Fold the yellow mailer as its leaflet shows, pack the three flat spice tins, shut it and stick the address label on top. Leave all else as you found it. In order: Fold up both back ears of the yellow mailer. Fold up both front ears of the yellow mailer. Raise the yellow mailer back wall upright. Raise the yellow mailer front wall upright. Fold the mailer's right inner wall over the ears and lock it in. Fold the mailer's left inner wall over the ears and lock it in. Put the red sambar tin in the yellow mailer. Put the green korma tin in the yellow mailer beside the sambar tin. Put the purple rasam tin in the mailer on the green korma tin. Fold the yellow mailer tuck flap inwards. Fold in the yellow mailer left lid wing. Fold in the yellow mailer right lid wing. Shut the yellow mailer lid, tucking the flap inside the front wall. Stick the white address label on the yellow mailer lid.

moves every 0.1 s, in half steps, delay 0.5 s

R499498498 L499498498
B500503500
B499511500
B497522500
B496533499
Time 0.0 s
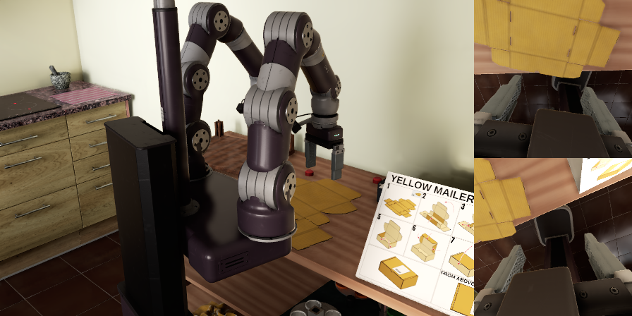C521 R551639582501600501552500415094e522540534 L514643649500600500552500414094e478540611

B495542499
B494551499
B492558500
B492563499
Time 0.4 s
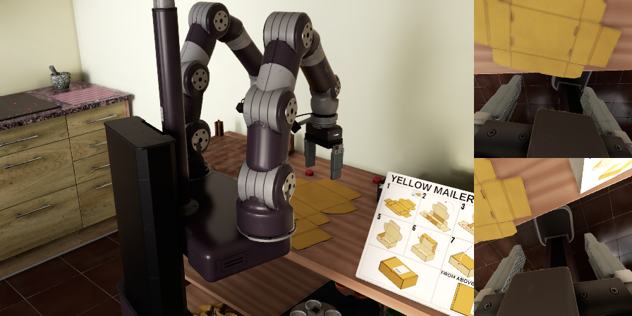C521 R550639584500600501552501415094e520540538 L513643651500600500552500414094e475540615

B492567499
B492568499
B492567499
B492564499
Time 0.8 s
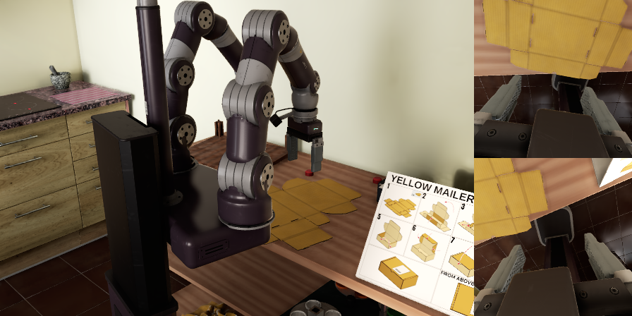C521 R538638599500600501552500414094e511540549 L502643665500600500552500414094e467540626

B492560499
B493554500
B494547500
B496537500
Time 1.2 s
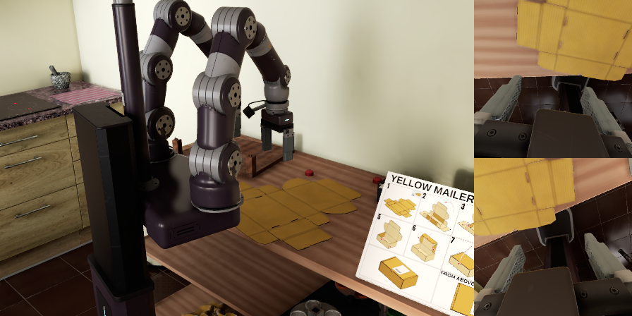C521 R519638624501600500551500414094e490540576 L482643690500600500551500414094e446540653

B497526499
B498515499
hold
hold
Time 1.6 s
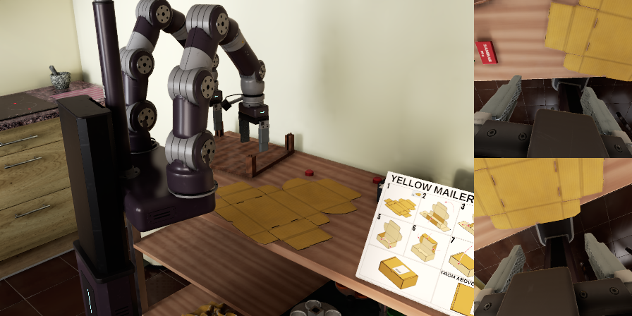C521 R504638642501600500551500414094e475540594 L468643709500600500551500414094e431540671

hold
hold
hold
hold
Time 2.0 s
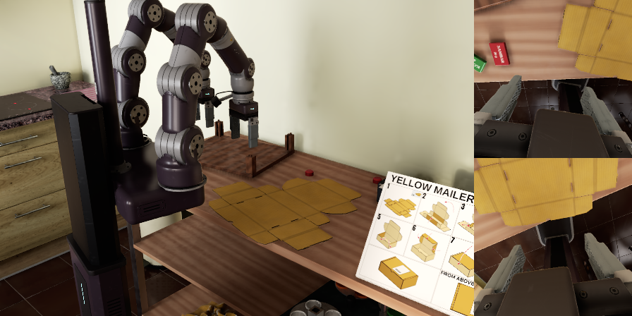C521 R500638648501600500551500414094e471540599 L463643715500600500551500414094e427540677

hold
hold
hold
R499506498e500508500 L499506498e500508500
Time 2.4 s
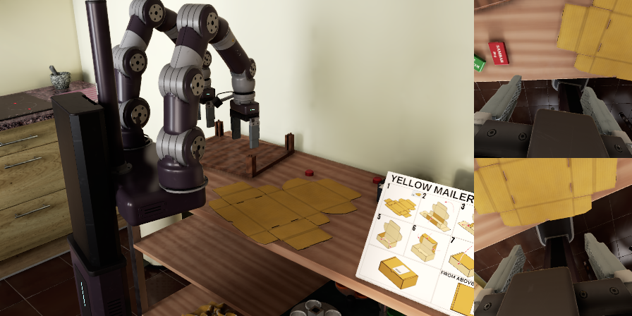C521 R500638647500600501551500414094e471540600 L464643714500600500551500414094e427540677

R499522498e500524500 L499522498e500524500
R499538498e500538500 L499538498e500538500
R499546498e501544502 L499546498e501544502
R499544498e501544502 L499544498e501544502
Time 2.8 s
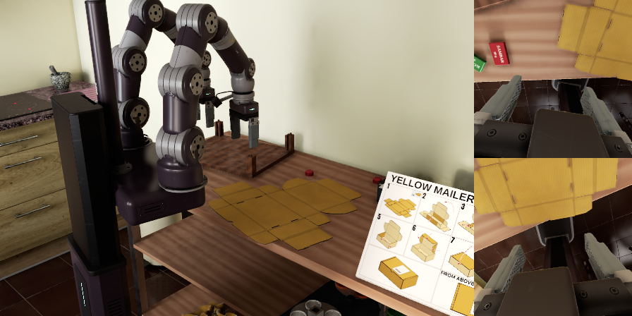C521 R500638647500600501551500414094e471540600 L464643714500600500551500414094e427540677

R499536498e498540496 L498534496e496540497
R498518496e498524496 L498516496e496524497
hold
L499498498
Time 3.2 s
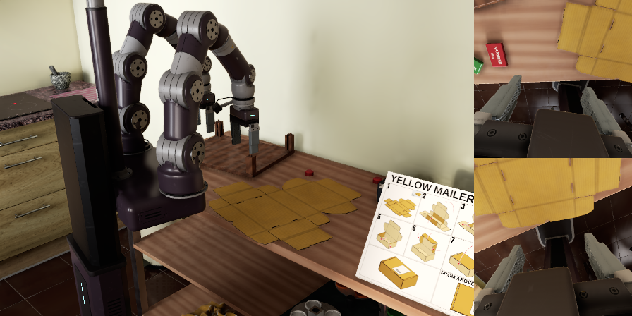C521 R500646647500600500551500414094e471547600 L464651714500600500551500414094e427547677

R499500498
hold
R502500499500500500460 L502498499500500500460
R532516492500500500460 L531498503500500500460
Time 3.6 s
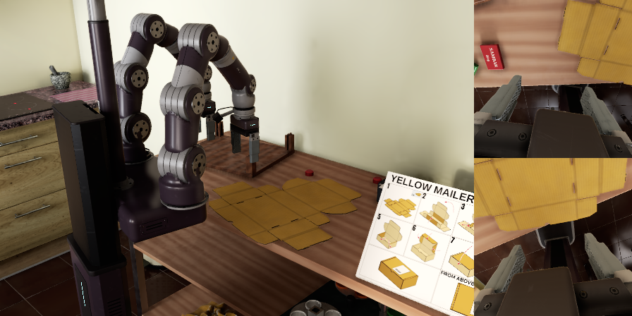C521 R500650647501600501551500414094e471552599 L464655714500600500551500414094e427552677

R569536485500500500460 L571498509500500500460
R595548483500500500460 L596502514500500500460
R603552481500500500460 L603506517500500500460
R603552481500500500486 L597520516502500499476
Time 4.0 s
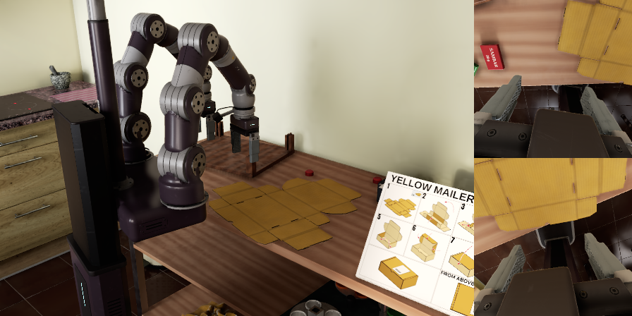C521 R500650647500600501551500414094e471552600 L464655714500600500551500414094e427552677

R600550480 L591534512
R598550479 L581548511501500497500
R598550479 L572562511
R600550480 L566574512
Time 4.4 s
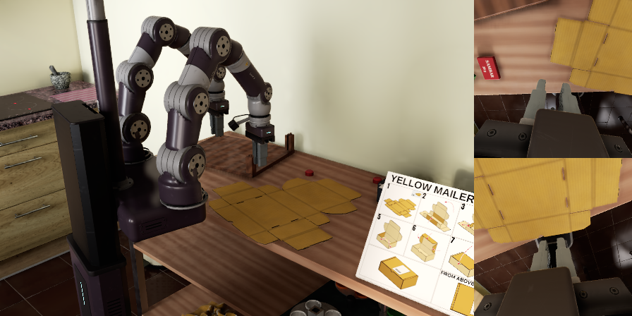C521 R518659645500600500551500414000e482557605 L481656717499600500551500414014e438557682

R601550482 L562578510
R599552481 L557578508
R596554480 L549578507
R576558484 L534576504
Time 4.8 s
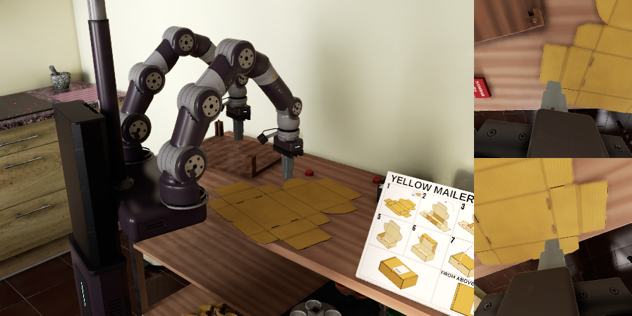C521 R536669641499600500551501414000e494564608 L497664720499600500551500414000e449565687

R552566490 L517572502
R527570495 L505566502
R508570498 L500562500
R499548498 L497542499
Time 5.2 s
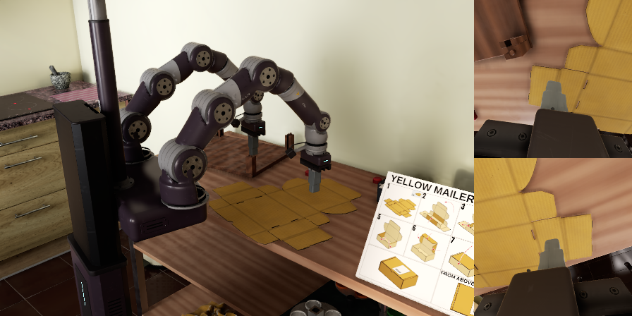C521 R557680637499600500551500414000e509577610 L510680722499600500551500414000e462579692

L497516499
hold
R497498499
hold
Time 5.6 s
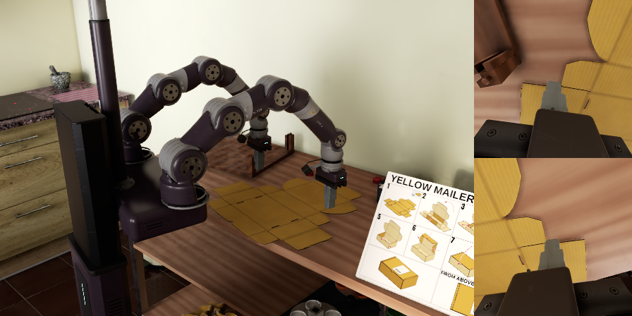C521 R567695636499600500551500414000e520593611 L514697722500600500551500414000e469593696

hold
hold
hold
hold
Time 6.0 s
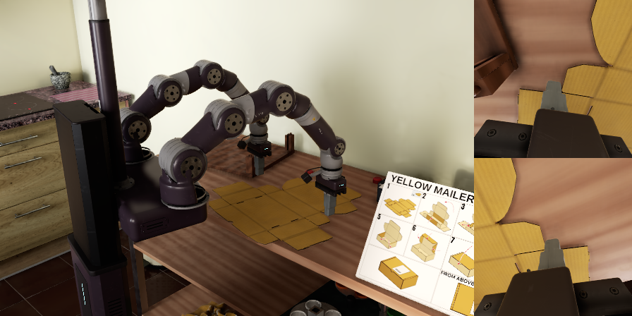C521 R567698636500600500551500414000e520595611 L514699722500600500551500414000e470594696

R497516499 L498514496
R497534499 L497532495
R496544497 L499540494
R497538499 L499538494
R497530499 L500528496
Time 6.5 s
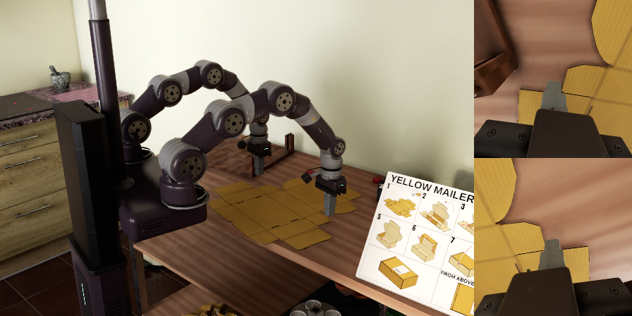C521 R567698636500600500551500414000e520595611 L514699722500600500551500414000e470594696

R497520499 L498518496
R497514499502498499500 L497512499
R497510499 L497510499500498500500
hold
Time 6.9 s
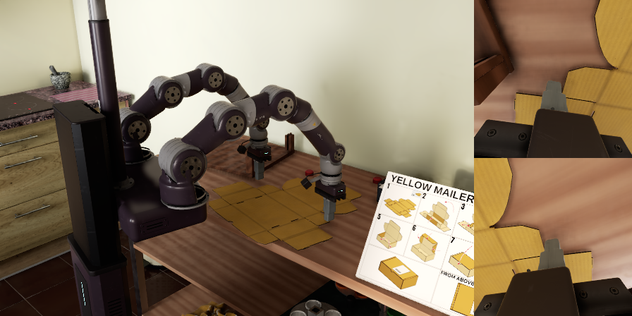C521 R566705636500600500551500414000e522600612 L514705722500600500551500414000e471599697

L500504500500500500500
hold
hold
R491506505 L504502491
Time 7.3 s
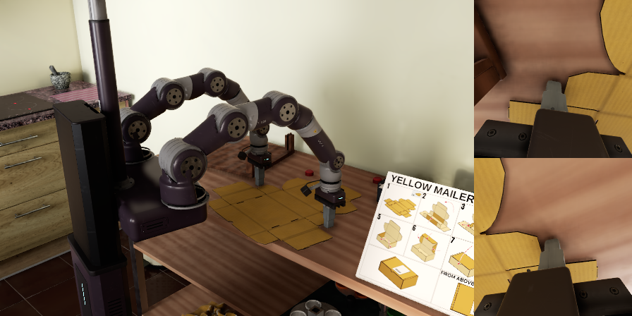C521 R566709636500600501552500414000e523602612 L514710721500600500551500414000e472602697

R486502512 L508500485
R483502518 L509500479
R484500517 L507498483
R490494510 L503492489
R491486509501500502500 L504484491
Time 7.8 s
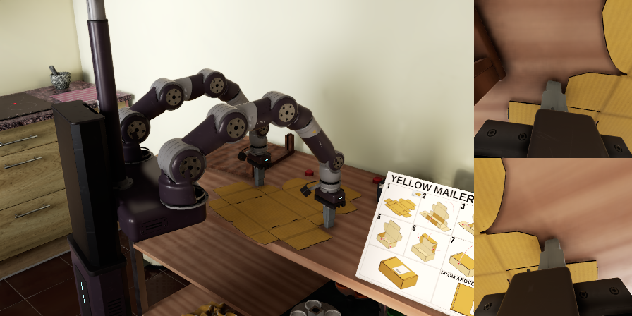C521 R566709636501600501552500414000e523603613 L514710721500600500552500414000e472602697

R491476509 L503474489
R489470508 L504470486
R488468511 L506468485
R490472510 L504472486
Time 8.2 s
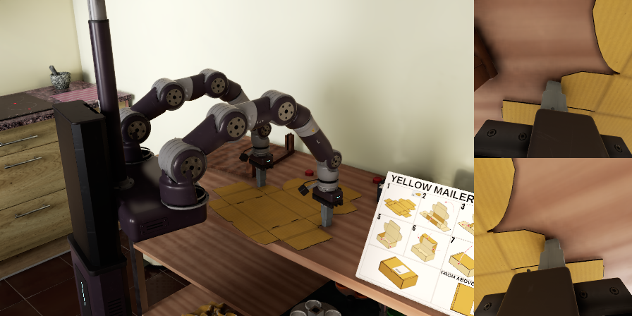C521 R565709638501600500552499414000e522602614 L515710719500600501552501414000e473602695

R497492499 L497492499
R506516485 L491516512
R508532485 L490532515
R504536491 L493534508
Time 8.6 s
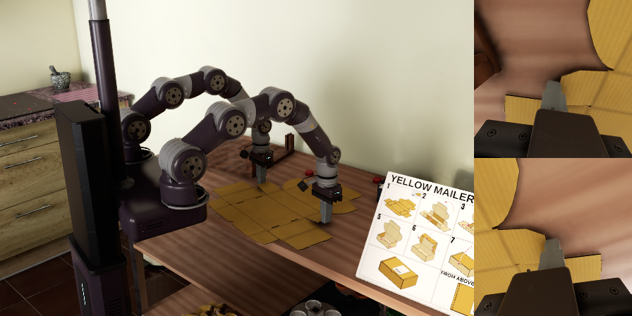C521 R564705638501600499551499414000e521599614 L516706718499600501552501414000e472599694

R495524503 L500522496
R490506510 L504508486
R491492509504500503500 L505494488496500497500
R493486508507500505500 L504486491493500495500
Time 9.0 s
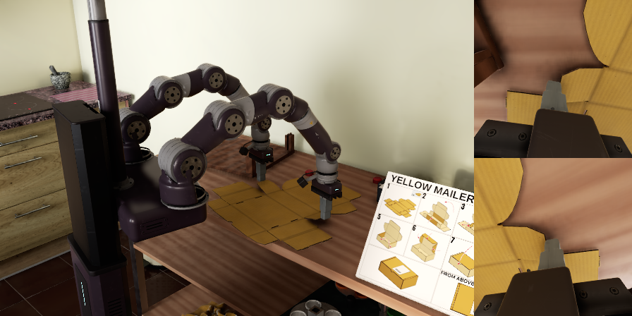C521 R565704638500600500552500414000e521600613 L515705719500600500551500414000e472599695

R492476511514500509500 L507476487486500491500
R488468516519500510500 L509468484482498487500
R485468522523500513500 L512466475479498486500
R478470528521500514500 L515468469479500486500
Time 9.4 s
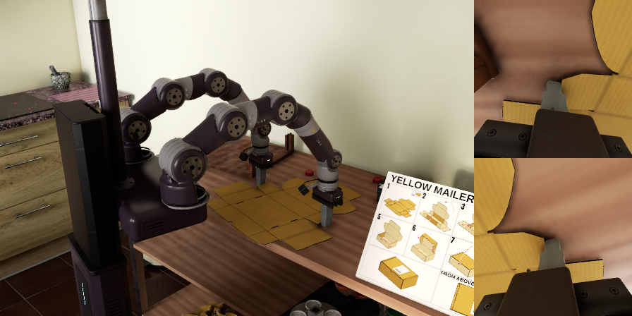C521 R565709638500600500552500414000e522602614 L515709718500600500551500414000e473601695

R473472538520500512500 L521472459480500488500
R467474548517500511500 L527476449481500490500
R469474553507500505500 L532476446491500496500
R467482552500500500500 L531482444500500500500
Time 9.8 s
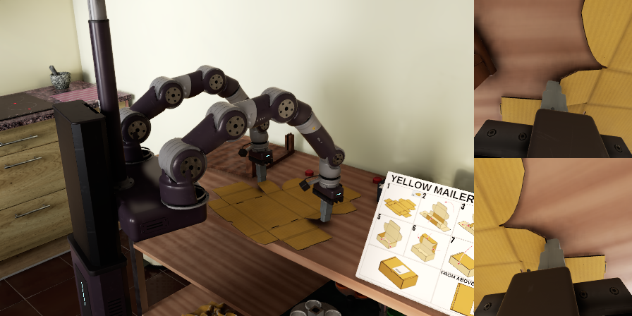C521 R564703640494599510551512415000e522598610 L517704717506599490551488415000e470597697

R464496551496500497500 L530496443503500501500
R466512550 L529512448
R472528545 L525528454
R477538537 L521540464500500500500
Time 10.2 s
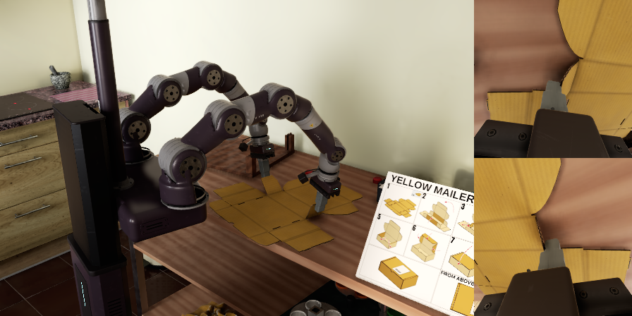C521 R559698648487597522550526417000e520595612 L522698709513597478550474417000e470595695

R484542525 L515542474
R487538514 L508538482
R492524507 L501524490
R496506500
